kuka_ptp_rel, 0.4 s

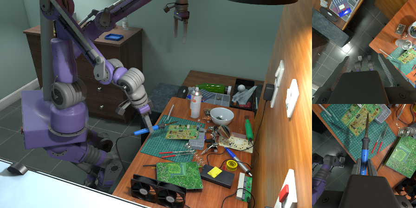R joints 57 -10 123 23 76 -61, 192 -430 123, 28 1 -96, 3 -100 0, 18. L joints -21 43 51 -4 81 22, 541 -34 328, 0 0 -100, 0 -100 0, 80. Torso joints 225. Camera -138 -1190 763, 36 76 -54, 91 -42 1

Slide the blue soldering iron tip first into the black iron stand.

R: PTP_REL {A1 -6.94, A2 -2.46, A3 -6.99, A4 -8.45, A5 -1.33, A6 23.06}
R: GRIP(0.0)
L: PTP_REL {A1 0.01, A2 -0.10, A3 0.08, A4 0.01, A5 -0.01, A6 -0.01}
